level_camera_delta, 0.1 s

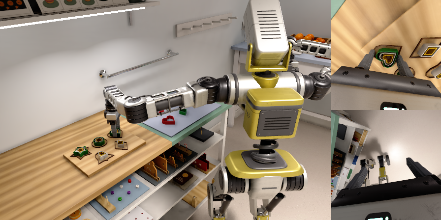R 594 521 1258, 0 100 0, 100 0 3, 110. L -264 686 1095, 0 100 0, -5 0 -100, 61. Base. Camera 722, -1 47 88, 100 3 0

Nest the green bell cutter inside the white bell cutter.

L500498500500500500506 B500500500
